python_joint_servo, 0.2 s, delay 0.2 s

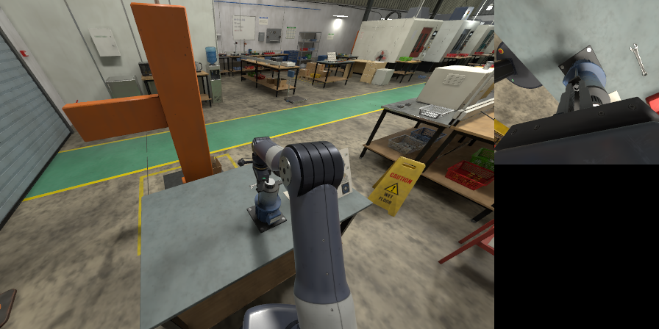R joints -15 43 65 0 71 90, 580 144 1021, 0 0 -100, 96 26 0, 12. Torso joints 541. Base. Camera 28 161 1580, 79 6 -61, 8 -100 0
arm.servo_j([-0.269, 0.758, 1.138, 0.000, 1.241, 1.572])
arm.gripper.move(0.012)
torso.move(0.541)
base.move(0.000, 0.000, 0.000)

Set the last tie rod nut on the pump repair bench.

arm.servo_j([-0.268, 0.759, 1.136, 0.001, 1.245, 0.691])
arm.gripper.move(0.000)
